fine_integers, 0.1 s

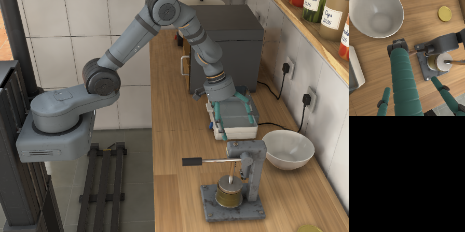R 646 105 193, 32 -21 -92, 41 -85 33, 128. Camera 347 -988 1020, 6 82 -57, 100 -7 0
64553,10509,19346,27495,6722,3919,12800

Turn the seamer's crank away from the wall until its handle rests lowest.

64222,10954,20350,27531,6718,3814,12800
